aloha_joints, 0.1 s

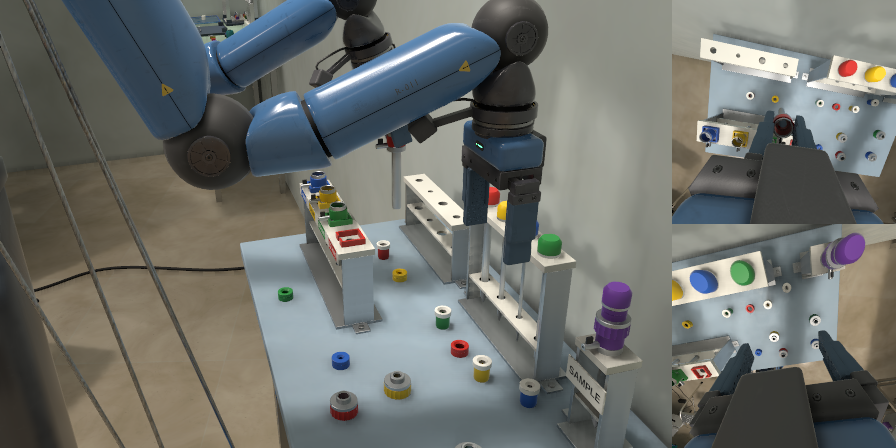R joints 8 16 97 0 -113 -8, 518 -276 248, 0 0 -100, 0 -100 0, 94. L joints -27 11 107 -8 -103 24, 508 37 275, 30 1 -95, 1 -100 -1, 29. Torso joints 834. Base. Camera 192 -887 584, 20 88 -43, 97 -24 -4
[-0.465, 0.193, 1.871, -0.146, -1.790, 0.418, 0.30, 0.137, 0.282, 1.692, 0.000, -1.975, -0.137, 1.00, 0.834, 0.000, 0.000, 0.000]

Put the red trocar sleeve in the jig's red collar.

[-0.580, 0.141, 1.967, -0.171, -1.858, 0.507, 0.00, 0.137, 0.281, 1.693, 0.000, -1.975, -0.137, 1.00, 0.835, 0.000, 0.000, 0.000]
